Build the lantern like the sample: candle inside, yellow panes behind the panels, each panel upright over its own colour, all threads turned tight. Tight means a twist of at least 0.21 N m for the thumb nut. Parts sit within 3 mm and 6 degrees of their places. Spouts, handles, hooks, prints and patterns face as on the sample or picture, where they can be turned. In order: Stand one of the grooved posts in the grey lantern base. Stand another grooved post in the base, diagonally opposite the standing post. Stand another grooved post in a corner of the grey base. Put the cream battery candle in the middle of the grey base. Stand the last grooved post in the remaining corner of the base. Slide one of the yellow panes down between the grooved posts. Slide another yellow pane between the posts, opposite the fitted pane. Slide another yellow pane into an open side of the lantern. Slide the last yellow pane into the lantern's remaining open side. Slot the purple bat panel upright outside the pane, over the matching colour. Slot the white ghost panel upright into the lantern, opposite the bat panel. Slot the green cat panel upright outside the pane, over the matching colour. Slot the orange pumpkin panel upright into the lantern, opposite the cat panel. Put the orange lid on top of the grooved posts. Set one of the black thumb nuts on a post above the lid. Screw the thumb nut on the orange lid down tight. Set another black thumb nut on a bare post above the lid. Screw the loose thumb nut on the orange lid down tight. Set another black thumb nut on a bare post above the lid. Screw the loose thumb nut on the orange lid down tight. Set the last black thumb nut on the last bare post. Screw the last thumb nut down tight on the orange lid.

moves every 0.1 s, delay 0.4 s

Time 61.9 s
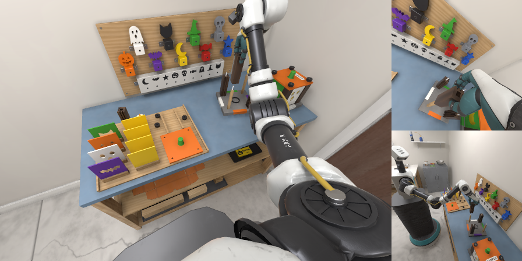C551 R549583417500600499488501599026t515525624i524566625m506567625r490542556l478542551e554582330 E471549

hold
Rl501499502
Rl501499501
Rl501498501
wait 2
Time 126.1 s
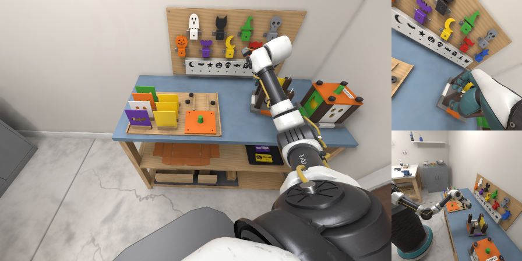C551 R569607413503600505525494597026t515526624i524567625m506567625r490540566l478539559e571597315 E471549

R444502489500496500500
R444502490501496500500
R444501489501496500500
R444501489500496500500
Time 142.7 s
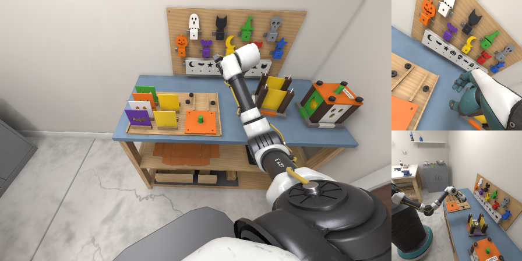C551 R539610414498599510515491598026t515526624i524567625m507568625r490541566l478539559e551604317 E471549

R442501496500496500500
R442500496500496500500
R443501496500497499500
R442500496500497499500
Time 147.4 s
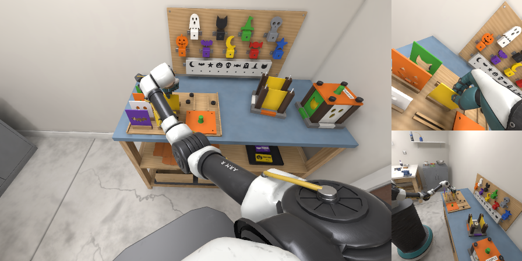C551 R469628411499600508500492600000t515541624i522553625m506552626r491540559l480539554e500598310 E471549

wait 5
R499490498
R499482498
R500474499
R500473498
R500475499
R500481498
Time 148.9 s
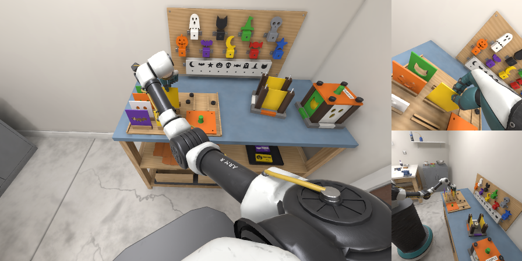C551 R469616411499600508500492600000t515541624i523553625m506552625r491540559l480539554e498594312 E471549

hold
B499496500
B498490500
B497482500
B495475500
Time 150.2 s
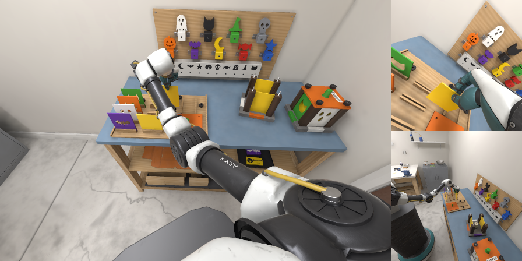C551 R470615411500600508500492600000t515541624i523553625m506552625r491540559l480539554e499594313 E471549

B491450501
B492452501
B492455501
B492460500
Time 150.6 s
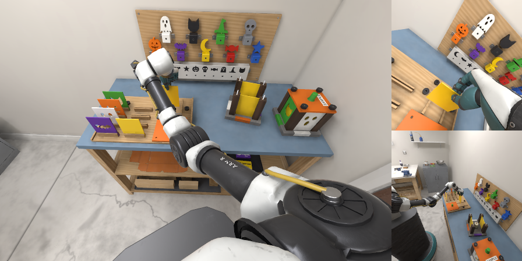C551 R469615411499600508500492600000t515541624i523553625m506552625r491540559l480539554e498594313 E471549

B493465500
R499497497 B495471500
B496477501
B497485501
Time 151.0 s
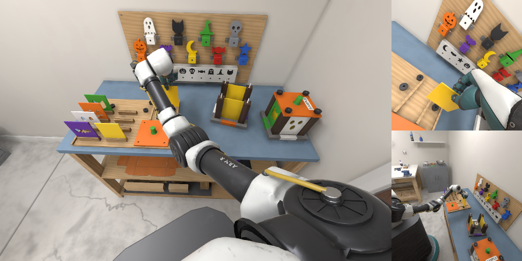C551 R469615411499600508500492600000t515541624i523553625m506552625r491540559l480539554e498594312 E471549

B498492500
hold
hold
hold
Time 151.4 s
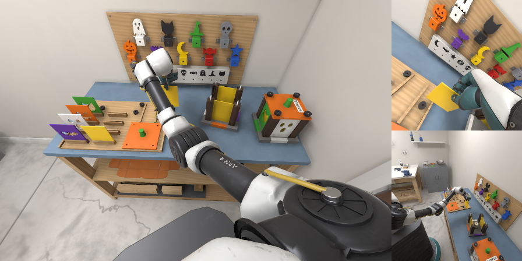C551 R468615411499600508500492600000t515541624i523553625m506552625r491540559l480539554e497594312 E471549

hold
hold
R500487499
R499474498
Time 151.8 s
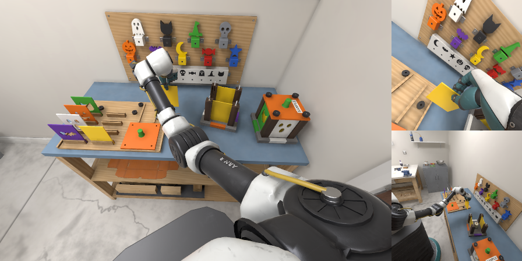C551 R469615411500600508500492600000t515541624i523553625m506552625r491540559l480539554e498594313 E471549

R500459498500499500500
R504453497500498500500
R515449497500493500500
R527455496500488500500
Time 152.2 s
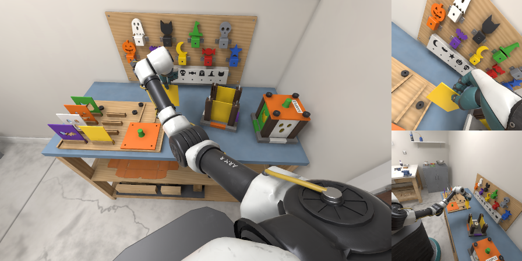C551 R469610411499600508500492600000t515541624i523553625m506552625r491540559l480539554e498592313 E471549

R537466496500484500500
R541478495500482500500
R543488495500481500500
R543492495500481500500
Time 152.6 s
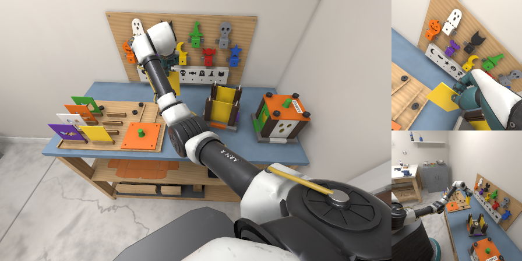C551 R475592411499600508491492599000t515541624i523553625m506552625r491540559l480539554e500587318 E471549

R542494494500481500500
R541494494500481500500
R542494494499481500500
R542494495499481500500
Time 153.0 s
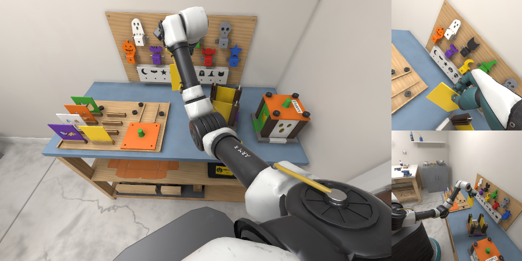C551 R492586409497600508465492593000t515541624i523553625m506552625r491540559l480539554e516590324 E471549

R542494495499481500500
R542493495500481500500
R542493494500481500500
R542494494499480500500
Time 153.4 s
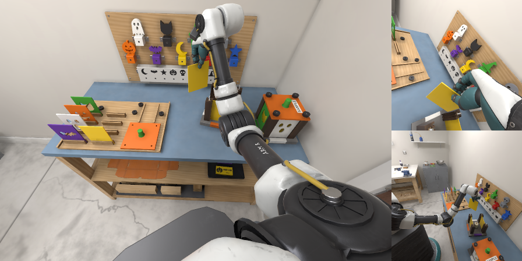C551 R510584407495600506440492580000t515541624i523553625m506552625r491540559l480539554e539590328 E471549

R541494495499480500500
R541493495499481500500
R541493495500481500500
R540495495500482500500
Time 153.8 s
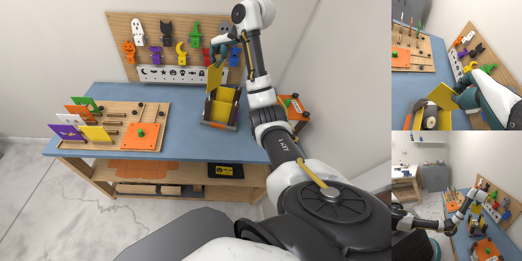C551 R528582406494600504421493560000t515541624i523553625m506552625r491540559l480539554e558584328 E471549

R535503495500484500500
R525511495499488499500
R515515496499493499500
R505514498
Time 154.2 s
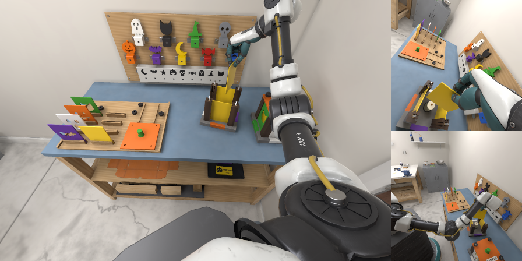C551 R545580404494600502407493536000t515541624i523553625m506552625r491540559l480539554e567574329 E471549

R500511498
R499506498
R499503498
R499501498
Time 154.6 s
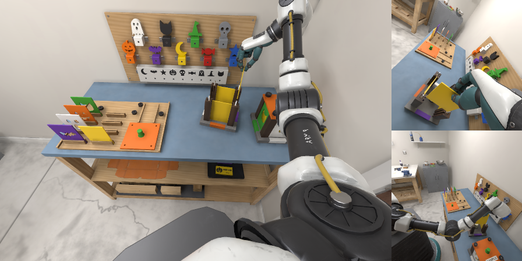C551 R552587403494600500404494526000t515541624i523553625m506552625r491540559l480539554e569572329 E471549

hold
hold
hold
hold
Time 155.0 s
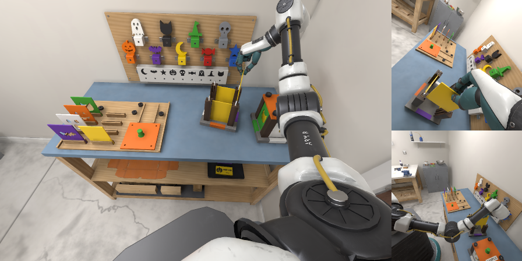C551 R552589403494600500404494526000t515541624i523553625m506552625r491540559l480539554e569573328 E471549

hold
hold
hold
R499498497
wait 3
R500498497501499501500
R499498497502498503500
R499498497502497503500
R499498497
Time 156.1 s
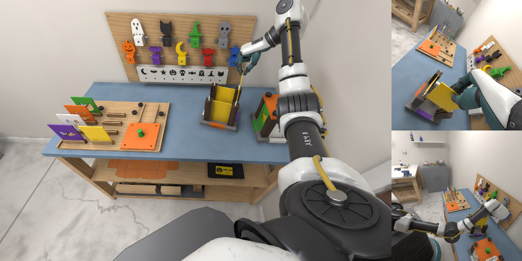C551 R552589403494600500404494526000t515541624i523553625m506552625r491540559l480539554e570574328 E471549

R499498497501499501500
hold
hold
R499498498500500501500
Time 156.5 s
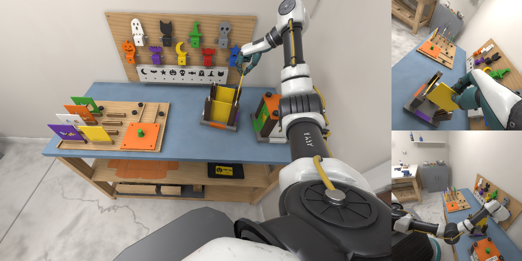C551 R552589403491600502403491522000t515541624i523553625m506552625r491540559l480539554e571574327 E471549

hold
hold
hold
hold
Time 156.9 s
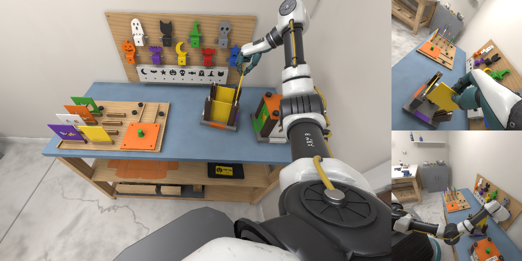C551 R552589403490599502403489522000t515541624i523553625m506552625r491540559l480539554e572574327 E471549

R500499498
R500500498
hold
R499499498
R499500498
R499501498
hold
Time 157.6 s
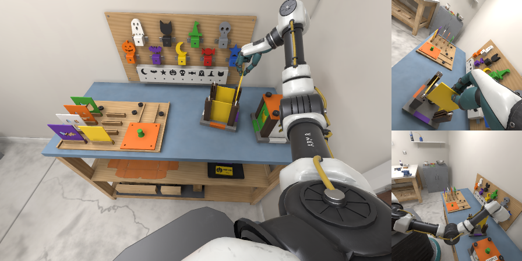C551 R552590403489599502403489522000t515541624i523553625m506552625r491540559l480539554e572574327 E471549

R500500498
R500501498
R500501498
R499501498
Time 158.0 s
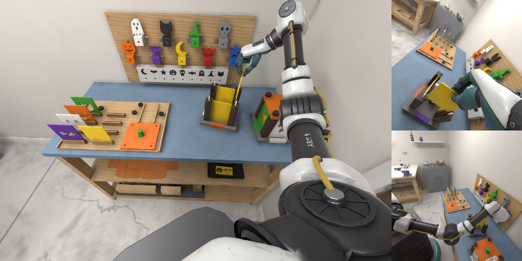C551 R552591403489599502403489522000t515541624i523553625m506552625r491540559l480539554e572575326 E471549

R499501498
hold
hold
hold
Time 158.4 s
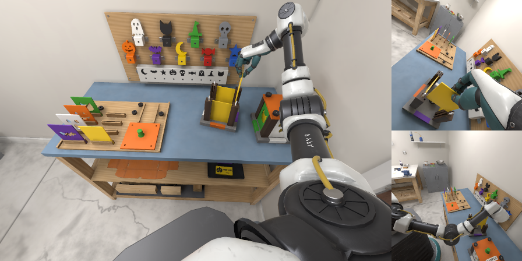C551 R552592403489599502403489522000t515541624i523553625m506552625r491540559l480539554e572575326 E471549

R500507498
R499518498
R499529497
R499535498
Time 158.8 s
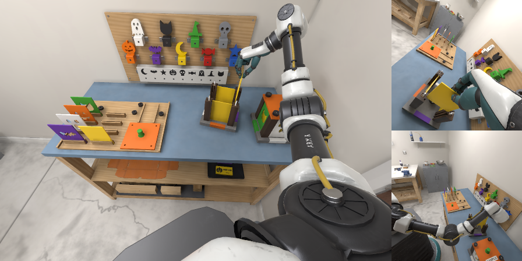C551 R552593403489599502403489522000t515541624i523553625m506552625r491540559l480539554e572575326 E471549

R500539498
R500540498500500501500
R499536498
R499528498
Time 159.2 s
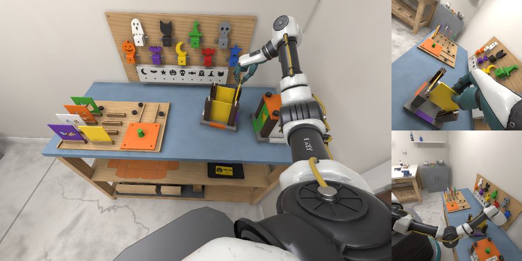C551 R552604403489599502403489522000t515541624i523553625m506552625r491540559l480539554e574580324 E471549

R499518498
R500511498
R499504498
hold
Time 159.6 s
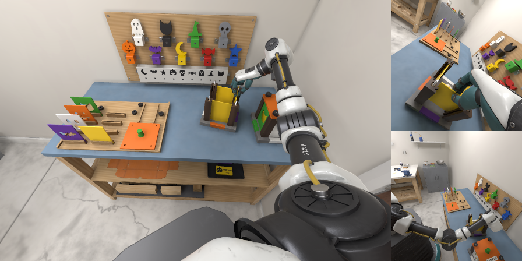C551 R552620403488599502403488522000t515541624i523553625m506552625r491540559l480539554e573585321 E471549

hold
hold
Rt502518492i498491496m499490495l500499500
Rt500499500i500499500m500499500l500500501
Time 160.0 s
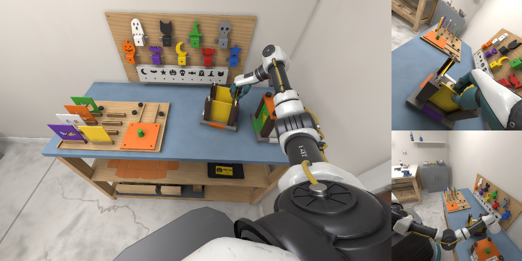C551 R552623403489599502403488522000t515541624i522553625m506552625r491540559l480539554e573586321 E471549

Rt500498500i500502500m500502500l500501500
R500498498t500497500i500504500m500504500l500501500
Rt500491500i500511500m500513500r500500502l500500501
Rt500487500i501513500m500515499r500500503l500500503
Rt500491500i501509500m500510499r500500504l500500503
Rr499500504l500500503
Rl500500503
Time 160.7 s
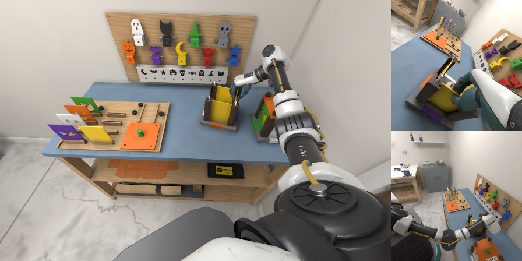C551 R552623403489599502403488522004t515537624i522556625m506555626r491540559l479539554e573586321 E471549

Rr500500502
R499492498r500500502
R499482498
R500474498
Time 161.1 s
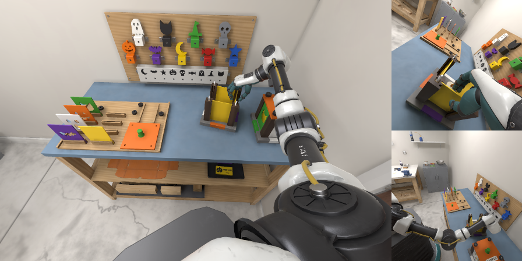C551 R552623403489599502403488522026t515527624i523567625m506568625r490540564l479539558e573586321 E471549

R500474497
R500480497
R499489498
hold
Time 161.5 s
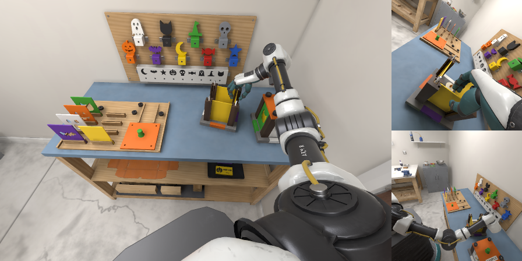C551 R552619403489599502403488522026t515526624i523567625m506568625r490540566l479539559e573585322 E471549

hold
hold
B500500503
B499501514
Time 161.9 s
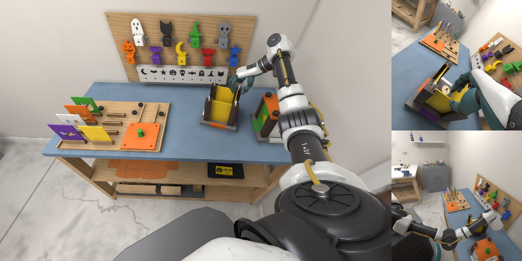C551 R552613403489599502403488522026t515526624i523567625m506568625r490540566l479539559e574583322 E471549

B497502528
B495504543
B495505554
B494505565
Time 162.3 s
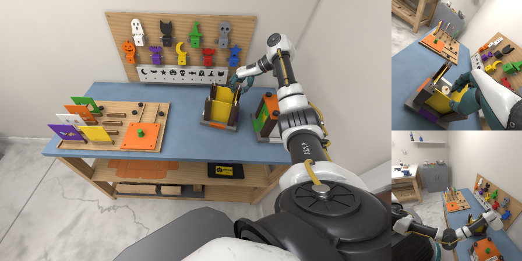C551 R552613403488599502403488522026t515526624i523567625m506568625r490540566l479539559e573583323 E471549

B493505571
B493505573
B493505572
B493505569
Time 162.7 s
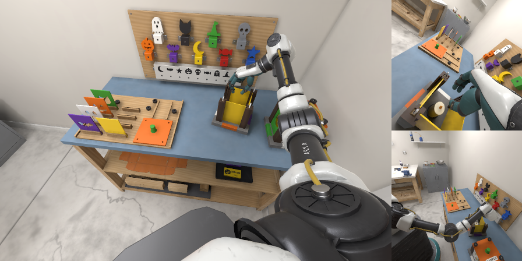C551 R552613403488599502403488522026t515526624i523567625m506568625r490540566l479539559e571583324 E471549

B494505563
B495505554
B496503541
B497502527
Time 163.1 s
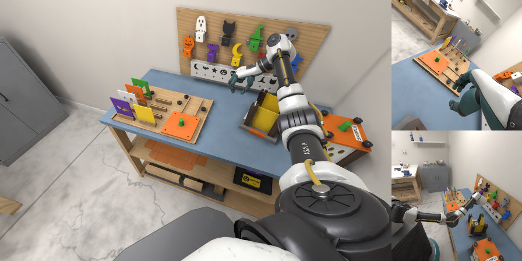C551 R552613403489599502403488522026t515526624i523567625m506568625r490540566l479539559e571583323 E471549

B499501512
R501498498
hold
hold
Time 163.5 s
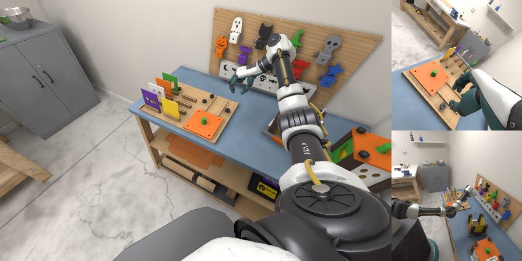C551 R552613403489599502403489522026t515526624i523567625m506568625r490540566l479539559e574583323 E471549

hold
R498486498500501500500
R496477498500503500500
R488477498500509500500
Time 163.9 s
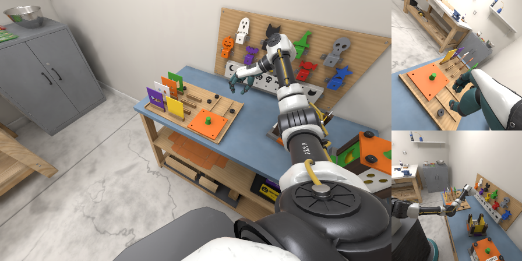C551 R552613403489599502403488522026t515526624i523567625m506568625r490540566l479539559e574583322 E471549

R479487497500515500500
R473495497500518500500
R471499497500520500500
R470501497501520500500
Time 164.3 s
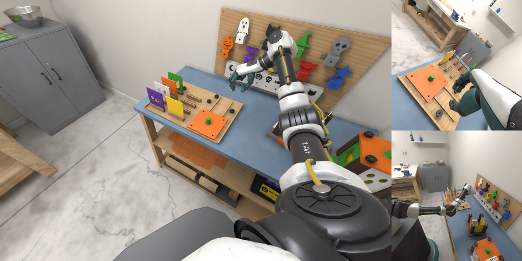C551 R551608403489599502404488525026t515526624i523567625m506568625r490540566l479539559e575583322 E471549

R471501497501520500500
R471501498500520501500
R471501498500520501500
R471501498500520500500
